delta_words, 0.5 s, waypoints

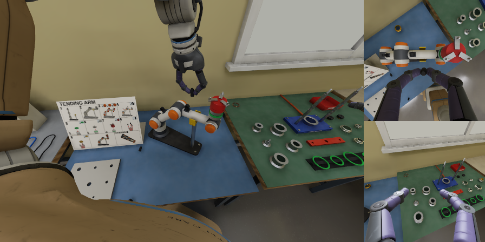R 519 216 248, 21 51 83, 97 0 -25, 66, tips 0 -42 146, 0 41 147. L 37 238 365, 19 96 20, 89 -9 -46, 9, tips 0 12 146, 0 -14 146. Base. Head 24 47. Camera 663, 0 73 68, 100 0 0

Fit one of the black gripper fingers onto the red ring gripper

R right 1 tipaway 0 open 1t500499500i500500500 L right 67 up 24 near 9 tipaway 4 cw 16 tipleft 3 close 9t500492496i500511496 B500500500
